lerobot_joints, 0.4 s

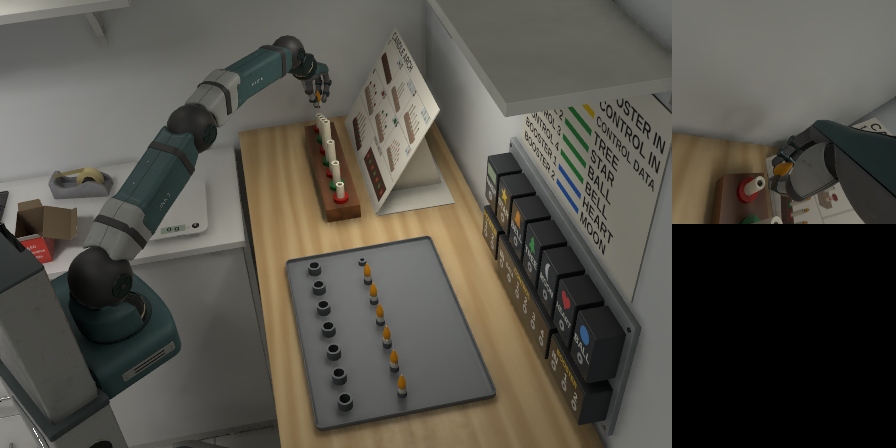R joints -17 61 36 42 0, 818 252 133, 7 2 -100, 95 30 7, 10, tips 15 34 125, 24 59 125, 6 59 125. Torso joints 568. Base. Camera -260 -1078 1131, 49 59 -64, 73 -68 -7
{"j1.pos": -17.3, "j2.pos": 60.6, "j3.pos": 35.9, "j4.pos": 42.4, "j5.pos": -0.2, "grip.pos": 10, "thumb_x.pos": 14.5, "thumb_y.pos": 34.3, "thumb_z.pos": 124.6, "index_x.pos": 24.2, "index_y.pos": 59.4, "index_z.pos": 125.4, "middle_x.pos": 6.3, "middle_y.pos": 59.0, "middle_z.pos": 125.2, "t1.pos": 567.6, "forward.pos": 0.0, "left.pos": 0.0, "turn_left.pos": 0.0}

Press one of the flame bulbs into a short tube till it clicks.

{"j1.pos": -17.3, "j2.pos": 60.3, "j3.pos": 38.4, "j4.pos": 40.3, "j5.pos": -0.1, "grip.pos": 7, "thumb_x.pos": 14.9, "thumb_y.pos": 36.5, "thumb_z.pos": 124.2, "index_x.pos": 23.8, "index_y.pos": 57.4, "index_z.pos": 124.8, "middle_x.pos": 6.3, "middle_y.pos": 59.0, "middle_z.pos": 125.2, "t1.pos": 567.6, "forward.pos": -0.1, "left.pos": -0.1, "turn_left.pos": 0.0}
